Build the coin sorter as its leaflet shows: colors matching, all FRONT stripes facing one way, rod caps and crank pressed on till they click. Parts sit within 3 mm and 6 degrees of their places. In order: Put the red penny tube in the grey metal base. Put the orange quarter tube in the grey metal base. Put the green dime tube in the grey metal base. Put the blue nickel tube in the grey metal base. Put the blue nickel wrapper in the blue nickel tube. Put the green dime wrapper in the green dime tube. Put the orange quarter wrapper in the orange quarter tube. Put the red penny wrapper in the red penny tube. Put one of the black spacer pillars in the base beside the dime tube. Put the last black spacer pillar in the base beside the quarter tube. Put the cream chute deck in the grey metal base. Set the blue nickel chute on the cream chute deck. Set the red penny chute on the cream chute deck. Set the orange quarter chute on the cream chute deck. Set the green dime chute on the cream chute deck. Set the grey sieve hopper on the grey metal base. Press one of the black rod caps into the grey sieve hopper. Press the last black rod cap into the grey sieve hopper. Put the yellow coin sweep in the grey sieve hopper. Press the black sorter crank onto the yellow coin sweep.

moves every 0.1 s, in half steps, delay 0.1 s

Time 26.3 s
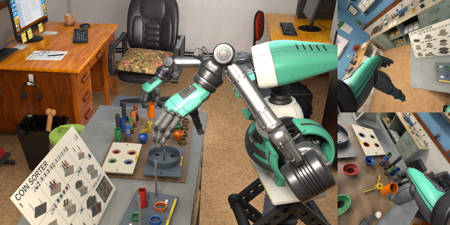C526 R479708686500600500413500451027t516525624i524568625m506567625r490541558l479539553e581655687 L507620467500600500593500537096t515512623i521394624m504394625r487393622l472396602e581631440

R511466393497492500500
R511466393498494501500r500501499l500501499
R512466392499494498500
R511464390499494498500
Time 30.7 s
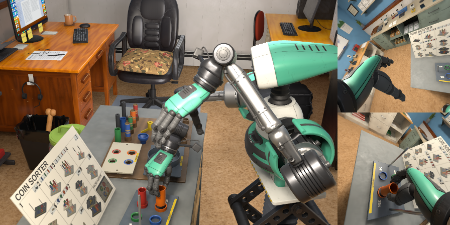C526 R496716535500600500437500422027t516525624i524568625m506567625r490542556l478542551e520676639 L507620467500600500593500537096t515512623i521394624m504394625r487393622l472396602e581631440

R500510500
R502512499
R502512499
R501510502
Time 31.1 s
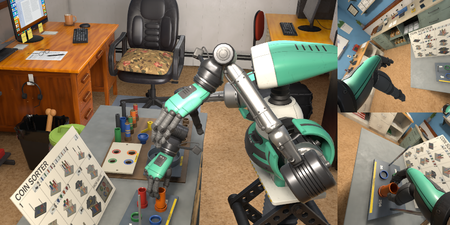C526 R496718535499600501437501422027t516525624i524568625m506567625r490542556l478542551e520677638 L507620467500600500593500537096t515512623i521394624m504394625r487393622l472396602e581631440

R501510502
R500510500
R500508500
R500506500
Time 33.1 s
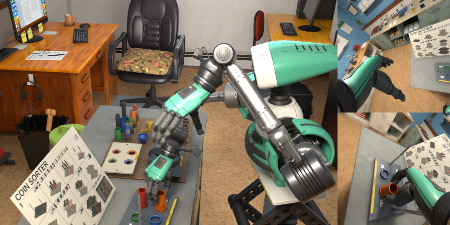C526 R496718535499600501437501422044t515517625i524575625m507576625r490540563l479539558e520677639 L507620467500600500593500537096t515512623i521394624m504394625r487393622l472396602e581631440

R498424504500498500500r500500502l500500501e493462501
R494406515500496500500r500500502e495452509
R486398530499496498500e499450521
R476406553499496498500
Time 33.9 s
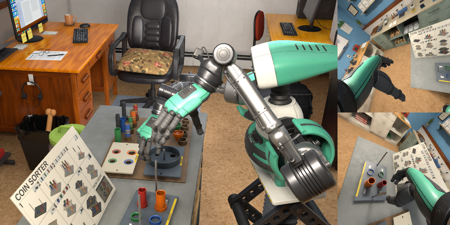C526 R487688556499600501441500419044t515517625i524575625m507576625r490540566l478539559e525665653 L507620467500600500593500537096t515512623i521394624m504394625r487393622l472396602e581631440

R454502605502494499500
R454510608500494497500
R454512608499496498500e546498553
R453514606500496500500
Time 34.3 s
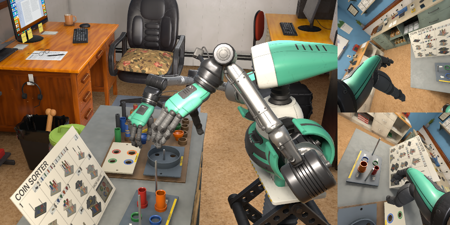C526 R477690578500600500445500417044t515517625i524575625m507576625r490540566l478539559e535666665 L507621467500600500593500537096t515512623i521394624m504394625r487393622l472396602e581631440

R454516605500496500500
R454518605500496500500
R454522605500496500500
R454522605500496500500
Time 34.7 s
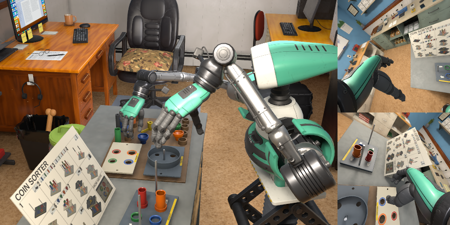C526 R467694600500600500447500415044t515517625i524575625m507576625r490540566l478539559e542667672 L507620467500600500593500537096t515512623i521394624m504394625r487393622l472396602e581631440

R454524605500496500500
R456526604502496499500
R456526604502494499500e502498499
R454526602
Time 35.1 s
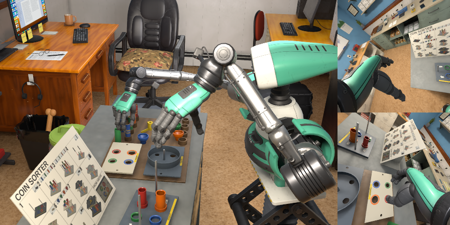C526 R458698619501600500450500414044t515517625i524575625m507576625r490540566l478539559e543668673 L507620467500600500593500537096t515512623i521394624m504394625r487393622l472396602e581631440

R456526604501496502500
R457532602501496502500
R456532598500496500500
R464540582500496500500
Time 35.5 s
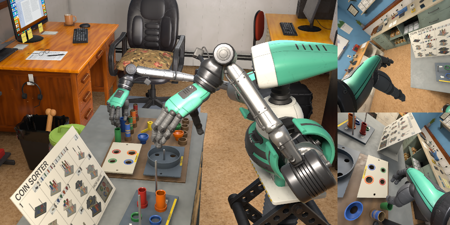C526 R447705643501600499453499412044t515517625i524575625m507576625r490540566l478539559e538668668 L507620467500600500593500537096t515512623i521394624m504394625r487393622l472396602e581631440

R473550558501496502500
R487544531
R496530511
R500516500
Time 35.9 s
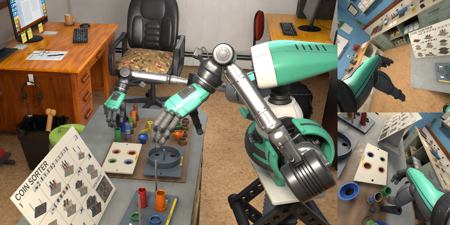C526 R443713651500600499454499411044t515517625i524575625m507576625r490540566l478539559e533670663 L507621467500600500593500537096t515512623i521394624m504394625r487393622l472396602e581631440

hold
R500502500
hold
hold
hold
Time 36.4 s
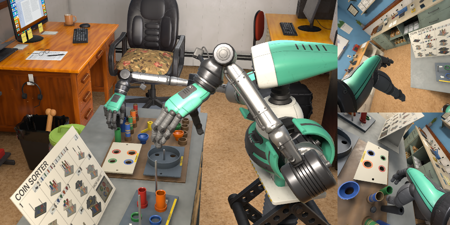C526 R443715651500600499454499411044t515517625i524575625m507576625r490540566l478539559e533670663 L507620467500600500593500537096t515512623i521394624m504394625r487393622l472396602e581631440

hold
R500516500502500499500t500503500m500499500
R498532501t500508499i499497500m500497499r500500499l500500499
R498540501t500503500i499500501m500499500r499500500l501500500
R498536501t500499500i500499500
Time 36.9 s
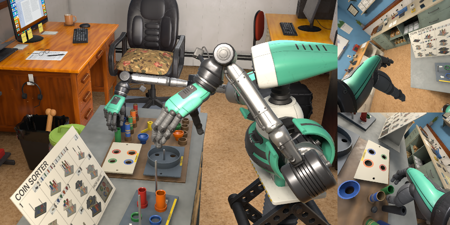C526 R443720651501600500454500411037t515522624i524574625m507574625r490540565l478539559e533672662 L507620467500600500593500537096t515512623i521394624m504394625r487393622l472396602e581631440

R500524500r500500501l500500501
hold
hold
hold
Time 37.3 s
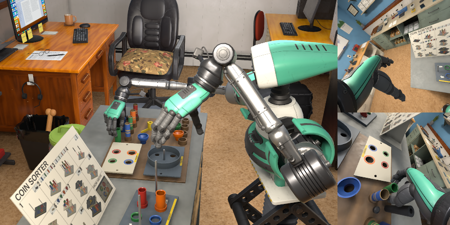C526 R443724651501600500454500411040t515520624i524574625m507575625r490540566l478539560e533673661 L507620467500600500593500537096t515512623i521394624m504394625r487393622l472396602e581631440

Rt500503500i500498500m500497500
Rt500505500i500496500m500495500
Rt500505500
Rt500505500i500496500m500495500
Rt500504500i500497500m500495500
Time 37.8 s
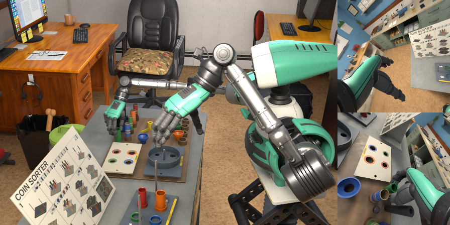C526 R443724651500600500454500411031t515524624i524570625m507570625r490540566l478539560e533673661 L507620467500600500593500537096t515512623i521394624m504394625r487393622l472396602e581631440

Rt500504500i500497500m500495500
Rt500504500i500497500m500495500
Rt499502500i500497501m500499500
Rt499499500i500496501
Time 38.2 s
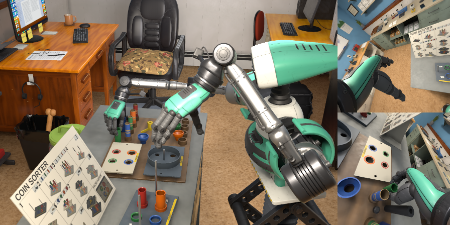C526 R443724651500600500454500411024t516527625i524566625m507565626r490540566l478539560e533673661 L507620467500600500593500537096t515512623i521394624m504394625r487393622l472396602e581631440

Ri500495500
Rt500504499i499498499m500498499
Rt501511498i499498499m500496499r500501498l501500498
R500498500t501512497i499498499m500496499r500500497
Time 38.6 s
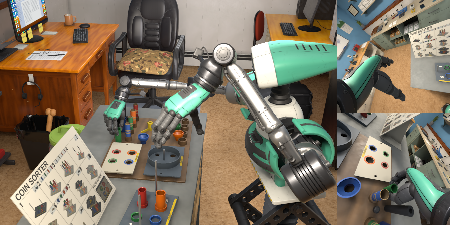C526 R443724651500600500454500411023t515527625i524564626m507565625r490540566l478539560e533673661 L507620467500600500593500537096t515512623i521394624m504394625r487393622l472396602e581631440

R500488500i499496499m500495499r500500497l501500497
R502474496t501511497i499495498m499494498r500500497
R506456479t501510498r500500497l501500497e512482518
R510446458i500494499r500500497
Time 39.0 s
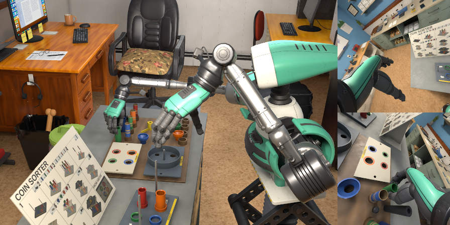C526 R443720651500600500454500411021t515529624i523565625m506565626r490540562l479539557e534672663 L507620467500600500593500537096t515512623i521394624m504394625r487393622l472396602e581631440

R517452429500502500500r500500497l500500498
R522466404t501512497i499494499r500500497l500500498
R526476393500502500500m500494498l500500498
R526478390t501513496i499494498m500493497r500501498l500501498
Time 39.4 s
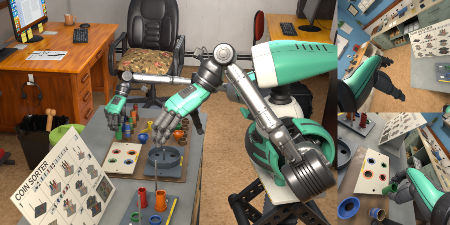C526 R447712637500600501453501412021t515529625i524564626m506565625r491540559l479539554e537671667 L507620467500600500593500537096t515512623i521394624m504394625r487393622l472396602e581631440

R526478393497502500500t501515496i499493498
R526478393497502500500l500501499e496494498
R528480392499502498500r499501499l500501499
R526480390500502500500
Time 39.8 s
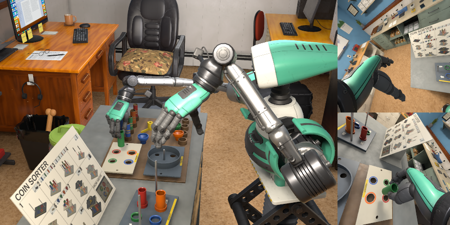C526 R453707612500600500452500412021t515529624i524564626m506564625r491541557l479541552e538670667 L507620467500600500593500537096t515512623i521394624m504394625r487393622l472396602e581631440

R526482390
R526482390498502501500t501514496r500501499l500501499
R526484390
R526486390500502500500e468494464
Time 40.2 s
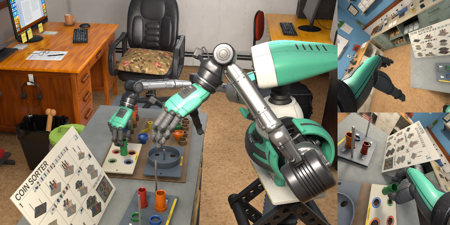C526 R459703589500600500451500413021t515529624i524564626m506564625r490542556l478542551e532671662 L507620467500600500593500537096t515512623i521394624m504394625r487393622l472396602e581631440

R526488390500502500500
R526488390498504501500
R526488390
R528490392
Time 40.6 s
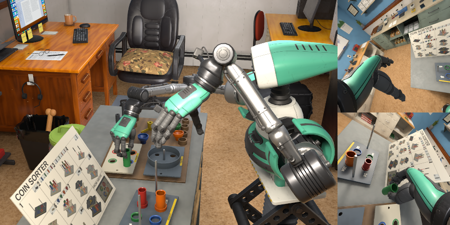C526 R465701566500600500449500414021t515529624i524564626m506564625r490542556l478542551e525670652 L507620467500600500593500537096t515512623i521394624m504394625r487393622l472396602e581631440

R526490390500502500500e465492435
R526492390e466490427
R526494390498502501500e470490426
R529500391498502501500
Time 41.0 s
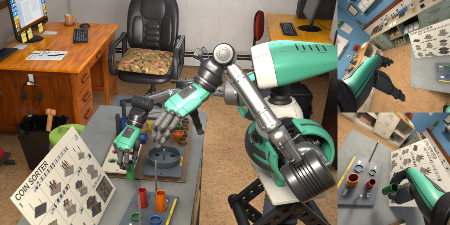C526 R470699543500600500448500415021t515529624i524564626m506564625r490542556l478542551e518668637 L507620467500600500593500537096t515512623i521394624m504394625r487393622l472396602e581631440

R527512395
R524528403498502501500
R516554438498504501500
R507570474
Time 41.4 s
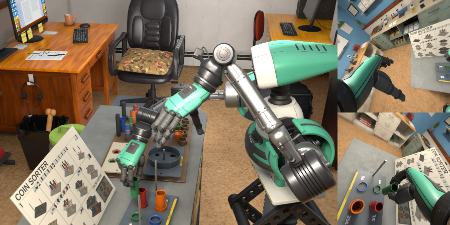C526 R476703522500600499447500415021t515529624i524564626m506564625r490542556l478542551e515670622 L507620467500600500593500537096t515512623i521394624m504394625r487393622l472396602e581631440

R500560497
R501538502
R501516502
R501506502
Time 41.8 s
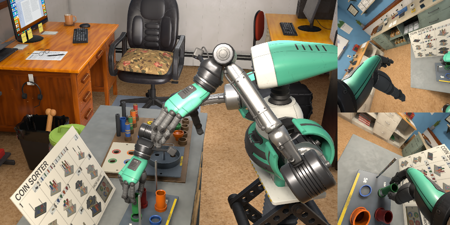C526 R476713520500600499446499416021t515529624i524564626m506564625r490542556l478542551e516675622 L507620467500600500593500537096t515512623i521394624m504394625r487393622l472396602e581631440

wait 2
R500500500
hold
R500500500
hold
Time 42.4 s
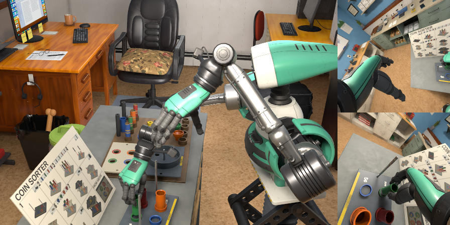C526 R476714520500600499446499416021t515529624i524564626m506564625r490542556l478542551e516675622 L507620467500600500593500537096t515512623i521394624m504394625r487393622l472396602e581631440

hold
R501502502
R500506503
R498510501
R498510501e500496500
R500510500
